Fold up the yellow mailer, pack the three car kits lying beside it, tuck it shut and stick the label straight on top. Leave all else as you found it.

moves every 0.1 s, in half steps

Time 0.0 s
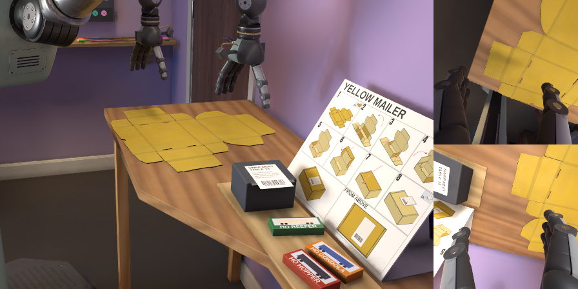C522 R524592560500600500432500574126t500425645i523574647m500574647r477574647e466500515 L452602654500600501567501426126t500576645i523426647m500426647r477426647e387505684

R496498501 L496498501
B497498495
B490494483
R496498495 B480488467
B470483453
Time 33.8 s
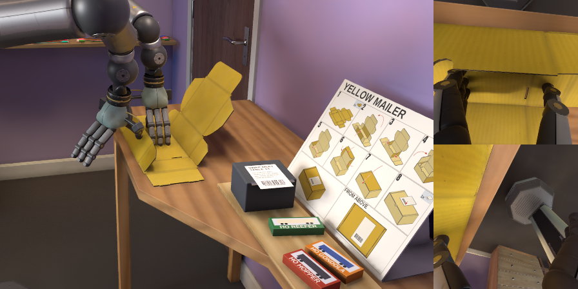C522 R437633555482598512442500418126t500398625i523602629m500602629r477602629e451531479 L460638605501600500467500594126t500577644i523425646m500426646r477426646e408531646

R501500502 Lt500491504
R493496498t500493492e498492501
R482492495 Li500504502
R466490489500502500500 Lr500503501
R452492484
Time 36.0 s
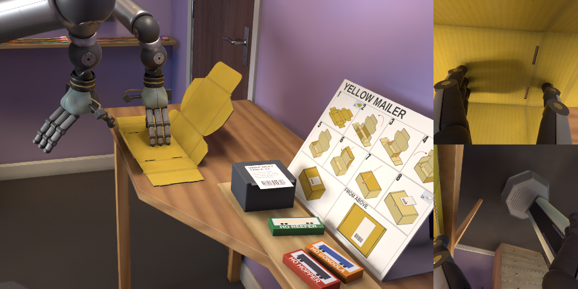C522 R418621547484598514435500424126t500398625i523602629m500602629r477602629e447524470 L460638605501600500467500594126t500576645i523426646m500426647r477426647e408531646

hold
R505498496500504500500 L491520498t500489505
R515494486500510500500 L487520497i500505502
R529488471500518500500 L478520494499504502500t500488505
R544482455500526500500 L466520489499506502500m500504501
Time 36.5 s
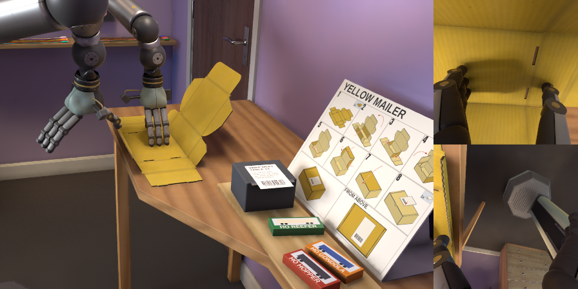C522 R423620542485598516428500431126t500398625i523602629m500602629r477602629e445524464 L459638604501600501468500595126t500576645i523426646m500426647r477427646e408531646

R552478446500532500500 L457520487499506502500r500502501
R555476443500534500500e455502425 L455520485499506502500m500505501
R557478449498532501500e462502444 L457520487r500502502
R559482459497528503500 L458520489499504502500i500505503r500502502
R567494471498522507500 L458520489499506502500t500488504m500504502
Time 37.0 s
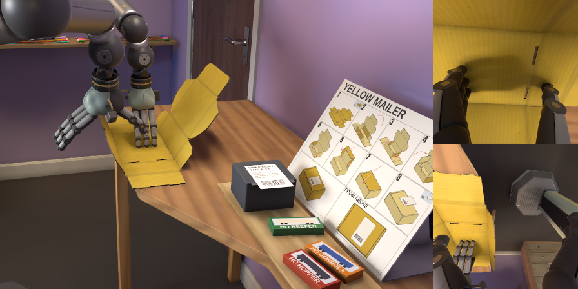C522 R440614529488598519411498455126t500398625i523602629m500602629r477602629e434526445 L451638601502600501472500596126t500575645i523425646m500427646r477426647e407530649

R576506490496516509500 L458522489499506502500r500502501e499506504
R580516505495508512500 L462522490
R586522518494502516500 L467522492r500502501
R578522520494500516500 L472522495499502504500i500507502
R556518516496500509500 Lt500490503
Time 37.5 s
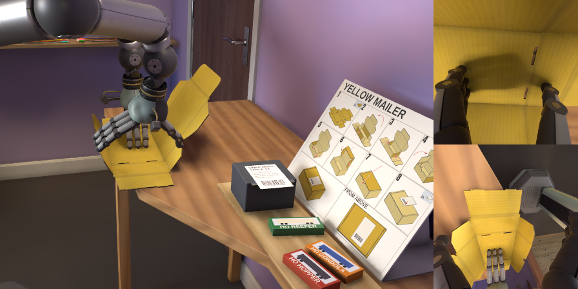C522 R461620531476596515410484460126t500398625i523602629m500602629r477602629e442527456 L446638599501600501474500596126t500575645i523425646m500426646r477426647e406529650

R534510509499500504500
Re507494517 L483522498499502502500
Li500507503
Li500507503
hold
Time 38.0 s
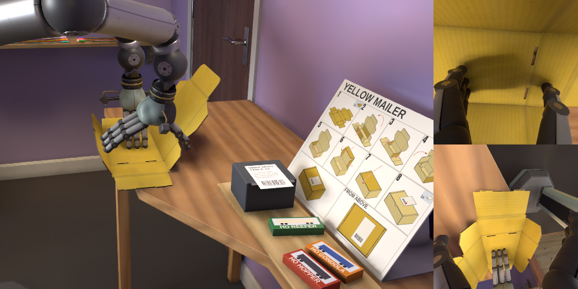C522 R464620531475596515410483460126t500398625i523602629m500602629r477602629e444527460 L446638598502600500474500597126t500575645i523425646m500426647r477426647e406529650

R503500503t500501502i500498502m500498502r500498502 Lt500490504i500508503
R519506509t500505505i500493504m500493504r500494504
R534514518t500508508i500490506m500490506r500490506 Lr500503500
R544520532498498501500t500511509i500488507m500488507r500489507 Lm500504502
R541522545499498502500t500512510i500489508m500489508r500489507 Li500508502
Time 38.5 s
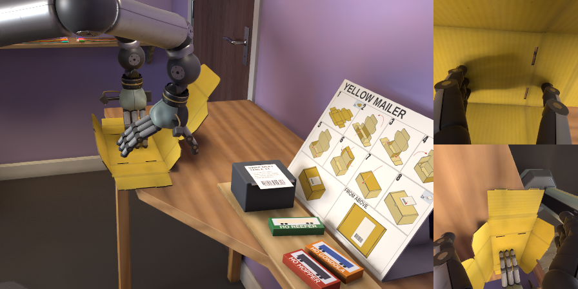C522 R472624536474596514411482459126t500406633i523590636m500591636r477592636e447528468 L446638598502600500474500597126t500576645i523426647m500426647r477427646e406529650

R517518553499498504500t500513510i500489508m500489508r500490507
R490512553499500504500t500513509i500489508m500489508r500491506 Lt500490504
R468502534497500505500t500511507r500490506 Lr500502501
R451498511498500507500t500509505i500493504m500493504r500493504 Lr500501501
R443494497498500509500t500506503i500494503m500494503r500494503 Li500507503
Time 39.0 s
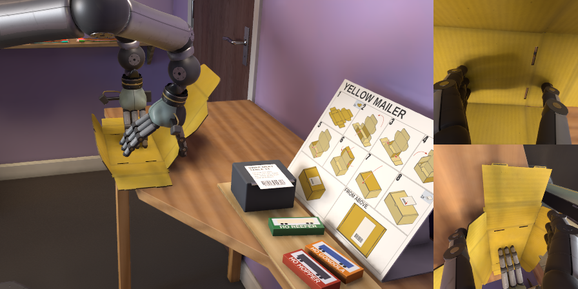C522 R466626545469594513412476459126t500420643i523578645m500578645r477578644e451530477 L446638598502600500474500597126t500575645i523426646m500426647r477426646e406529650

R442492491496500509500t500500499r500498501 Lm500504501
R439494490496500509500t500505502i500495502m500495502r500498501
R440494492498500509500e494498485
R440498494499498502500t500505502i500497501m500497501
R447504496502498493500t500506503i500497501m500497501r500498501
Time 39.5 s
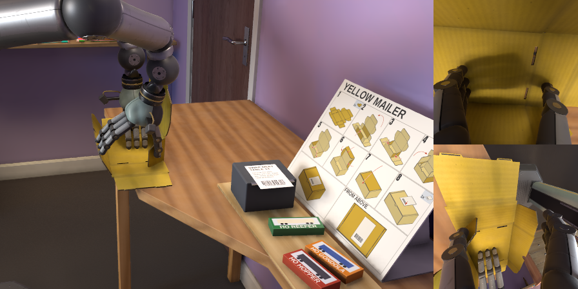C522 R450625542465593511413472459126t500423644i523572647m500572647r477576645e449530470 L446638598501600500474500597126t500575645i523426647m500426647r477426647e406529650

R462518496508500475500t500507503i500497501m500496501r500497501
R478526496510500462500t500507503m500498501r500496502
R489522499511500464500t500499500i500503499m500504499r500499501 Lm500503502
R494516502507500473500
R496508501t500496499 Lt500491503r500501501
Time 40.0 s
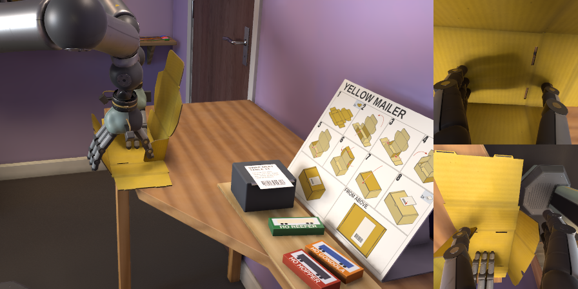C522 R447630542490598519409498459126t500425645i523572647m500573647r477574647e445533459 L446638598501600500474500597126t500575645i523426647m500426647r477426647e406529650

R496502501501498498500t500498499i500502499m500501499 Lm500503501
hold
Li500507503
hold
R501498502t500503501i500498500m500498500r500498500 Lr500501500
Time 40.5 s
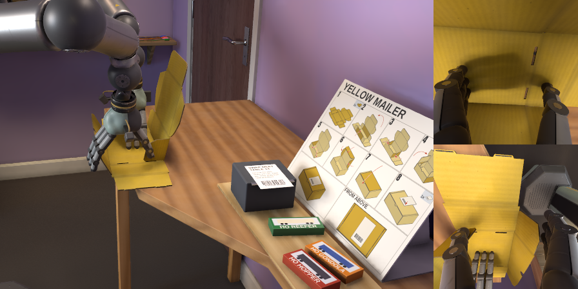C522 R446630542491598520409500458126t500423644i523574647m500574647r477574647e445533459 L446638598502600500474500597126t500575645i523426647m500426647r477426647e406529650

R503498503t500507501i500494500m500494500r500494500
R505500505t500510501i500491500m500491500r500491500
R507500504t500512500i500490500m500490500r500490500
R510500506t500510500i500490500m500490500r500490500
R512498505t500509500i500490500m500490500r500502500
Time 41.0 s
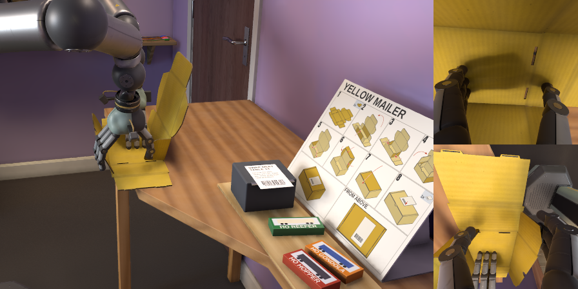C522 R449631542490598519409499458106t500436645i523560647m500560647r477562647e445533460 L446638598501600500474500597126t500575645i523426647m500426647r477426647e406529650

R512500505t500507500i500489500m500489500 Lt500492503
R512500507t500507500i500490500m500501500
R512500507t500507500i500496500
R512500507t500507500i500496500 Lm500503500
R510500508t500507500 Li500507502
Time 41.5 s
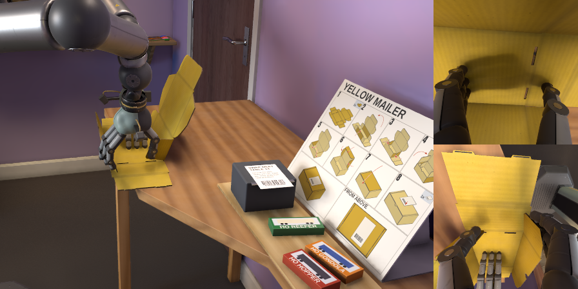C522 R452631543490598519409499458096t500446645i523550647m500559647r477568647e446533461 L446638598501600500474500597126t500576645i523426647m500426646r477426647e406529650

R510500508t500503501i500496500m500495501r500495501 Lt500492504
R512500505t500513501i500491500m500488501r500489503
R512500505t500524499i500485499m500483501r500482503 Lm500502501
R512500507t500524498m500485500
R512500507t500521496i500487499m500485499r500485500
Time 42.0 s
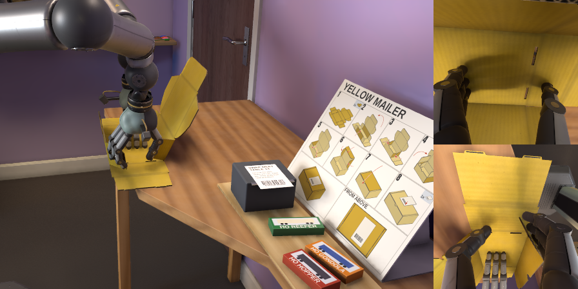C522 R456631545490598519409500458058t500467645i523536646m500543648r477555649e447533463 L446638598501600500474500597126t500576645i523426646m500427646r477426647e406529650

R510498508t500514496i500490499m500488499r500486499e504492515 L486522502
R508498512500502500500t500518493i500481497m500481496r500476496 Lt500492503i500506503m500502502
R502498522502504499500t500510497i500485498m500486498r500481497
R493500535502506499500t500503500i500489500 Lt500492502r500499500
R487502545502506501500t500479505i500523503m500516502r500505501 Li500506502m500502501r500499500
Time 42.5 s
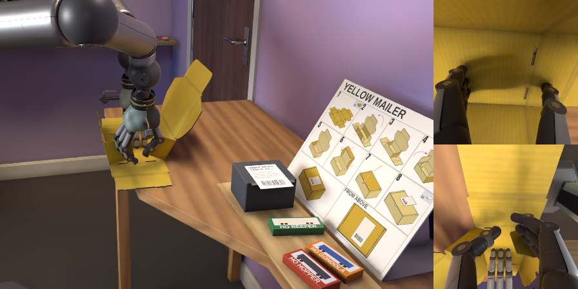C522 R457631550491597521408500461025t500482641i523518645m500525645r477534646e448533467 L446638598501600500474500597126t500575645i523426647m500426647r477426647e406529650

R485502550504506501500t500474505i500527503m500520502r500510501 Lr500501500
R484500548504508501500t500475503i500525501m500519501r500511501 Lr500501500
R484500542504508501500
R487500537
R492500523502502501500t500494500r500503500
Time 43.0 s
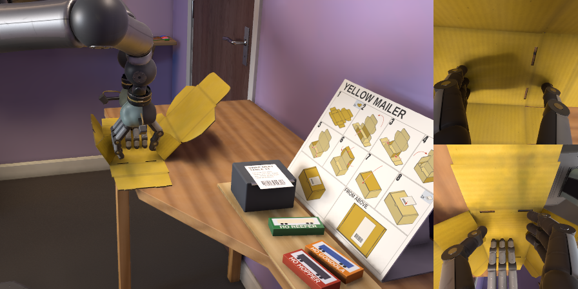C522 R453631561491597524406500465072t500456645i523546647m500546647r477545647e451535474 L446638598501600500474500597126t500576645i523426647m500426647r477426646e406529650

R495500514i500502500
R497500505500502500500m500501500 Lm500502500
R499498498t500497500
R504496484502502499500m500501500
R508494467504502501500m500501500 Lr500501501
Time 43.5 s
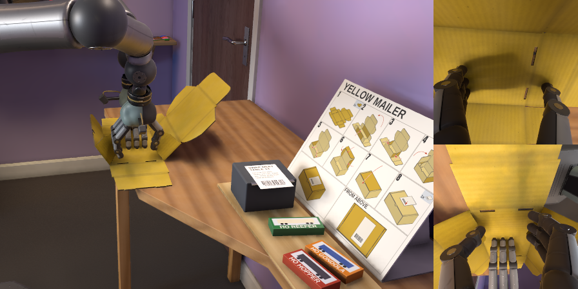C522 R454631560491596526406500467076t500453646i523547647m500546647r477546647e451535473 L446638598501600500474500597126t500575645i523426646m500426646r477426646e406529650

R514492444505502503500 Li500507502
R518488431507504502500e469498425
R521486426507504502500 Lt500493504
R518488431507504502500t500498500i500501500m500501500r500502500 Li500507503
R514492446505504503500
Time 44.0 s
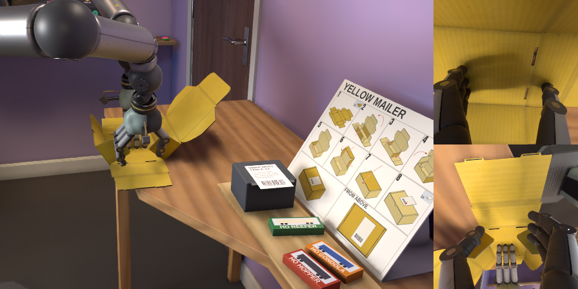C522 R459628542490594532404500471078t500452646i523547647m500547647r477547647e442536454 L446638598501600500474500597126t500576645i523426646m500426646r477426647e406529650

R507496471 Lm500502501r500501500
R500498494500500500500
hold
Lt500492502m500501501
L498500501500500500500
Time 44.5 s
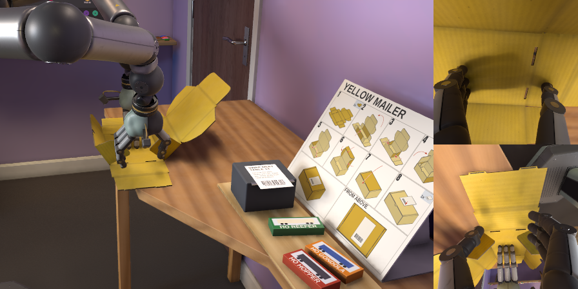C522 R460628540490594533404500471079t500451646i523547647m500547647r477548647e440536450 L446638598501600501474500597126t500575646i523426647m500426647r477426646e406529650

Lt500493502
R498498501 L498502501i500505502
Lt500497501i500503501r500499500
Lt500498501m500499500
L496504501t500499500i500502501
R498498499 L490516503498500501500t500499500
R497496497 L485526504t500501500i500501500r500501500
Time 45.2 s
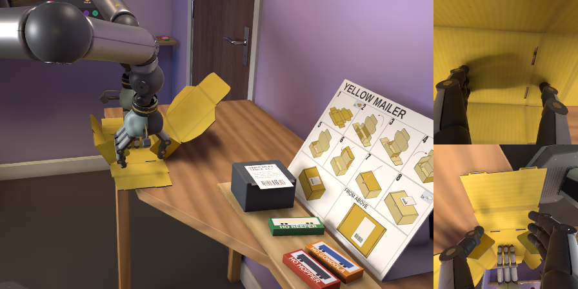C522 R460628539490594533404500471079t500451646i523547647m500547647r477548647e440536450 L446637598501600500474500597126t500573646i523429648m500426647r477425647e406529650

L483528507499500502500
R498500501 Lt500501500i500501500
L485528506i500500501m500501499
Lt500501499i500499500
Lt500502499
